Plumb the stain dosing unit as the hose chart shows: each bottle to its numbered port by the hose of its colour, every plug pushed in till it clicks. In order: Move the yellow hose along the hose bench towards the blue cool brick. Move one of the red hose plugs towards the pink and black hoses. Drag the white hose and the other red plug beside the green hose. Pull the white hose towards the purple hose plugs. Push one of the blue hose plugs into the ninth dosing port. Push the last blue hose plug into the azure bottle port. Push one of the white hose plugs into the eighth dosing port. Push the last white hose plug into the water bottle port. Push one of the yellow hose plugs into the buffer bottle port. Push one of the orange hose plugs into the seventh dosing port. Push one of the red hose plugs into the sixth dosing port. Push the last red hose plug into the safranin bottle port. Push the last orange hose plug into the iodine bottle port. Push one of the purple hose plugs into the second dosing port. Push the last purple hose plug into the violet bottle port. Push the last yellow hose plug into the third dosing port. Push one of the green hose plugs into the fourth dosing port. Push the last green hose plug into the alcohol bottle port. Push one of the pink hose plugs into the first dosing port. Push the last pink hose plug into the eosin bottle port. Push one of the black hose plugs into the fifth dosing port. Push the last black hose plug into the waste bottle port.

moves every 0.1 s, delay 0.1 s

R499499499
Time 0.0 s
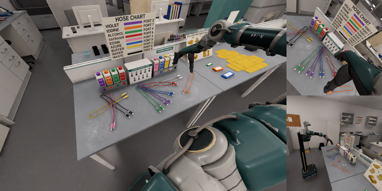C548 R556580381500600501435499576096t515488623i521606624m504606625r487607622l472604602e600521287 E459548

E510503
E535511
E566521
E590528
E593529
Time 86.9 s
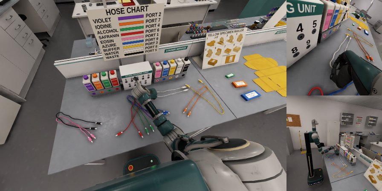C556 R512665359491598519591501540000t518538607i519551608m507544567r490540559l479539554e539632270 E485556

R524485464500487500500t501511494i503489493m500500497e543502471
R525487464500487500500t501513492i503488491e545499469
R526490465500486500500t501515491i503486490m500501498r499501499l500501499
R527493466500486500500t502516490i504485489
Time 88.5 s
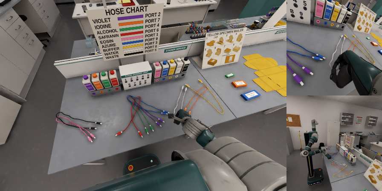C556 R553661311481598508541501591000t518538607i519551608m507545563r490543556l478542550e603598220 E485556

R504517482500497500500
R500515485
R497514488500499499500
R496514489
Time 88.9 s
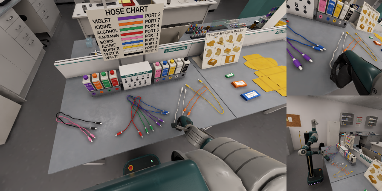C556 R555667303480598507536501593000t518538607i519551608m507545563r490543556l478542550e603594213 E485556

R496512491
R497507494
R498503498
hold
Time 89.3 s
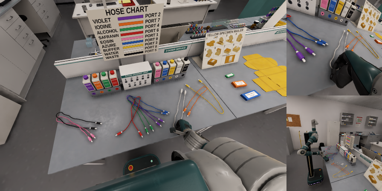C556 R554672300481598507536501593000t518538607i519551608m507545563r490543556l478542550e600596210 E485556

hold
hold
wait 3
R498500501
hold
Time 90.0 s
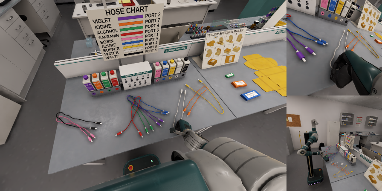C556 R554672300481598506536501593000t518538607i519551608m507545563r490543556l478542550e600596210 E485556

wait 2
R500499500t500506498i501494497m500500501r500500501l500500501
R500498500t498493506i498509505m500501503r500498503
R499497500t496477511i496528511m500499508r500497508l501498505
R499497500t496473510i496532509m500499509r500498505l501497508
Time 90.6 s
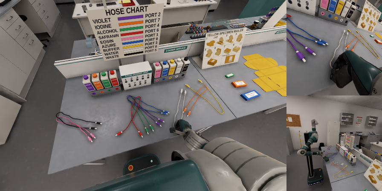C556 R554672300481598506536501593000t518538608i519552610m507545564r490543557l478542551e600596210 E485556

R499499499t496471507i497530506
R500502499t496473503i499524502m499500504r500500502
R500501499t496477501i500517501l500500502
R500499498t496482500i500511500r500500502
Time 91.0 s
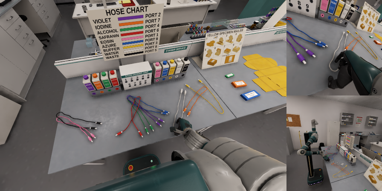C556 R554669301481598507536500593038t515512618i515587619m506544573r490541562l479539559e601595211 E485556

R499496498500500500500t498489499i500497500r500500502e504495501
R498492500t500499500i500492500r500500502
R499489501t503509501
R499487500t503512501i500496500
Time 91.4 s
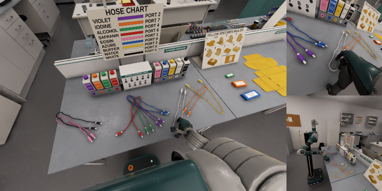C556 R554668300480598506536501593058t512495618i515591619m506544574r490540565l478539560e602594211 E485556

R499483499t502509500
R499478500t499504500
R499474500
R499472500t499501500e510484505
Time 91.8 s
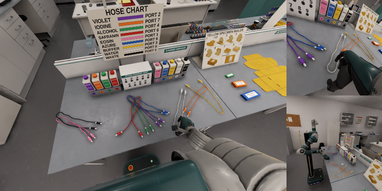C556 R554661300480598506536501593044t514507619i515587619m506544574r490540566l478539560e604590211 E485556

R499475500t502500500e510485505
R499480501e508488504
R498489500e504493502
R498495500
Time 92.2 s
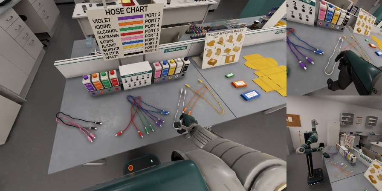C556 R554651300480598506536501593043t515507619i515587619m506544574r490540566l478539560e608585212 E485556

hold
hold
hold
B501501503
B503503513
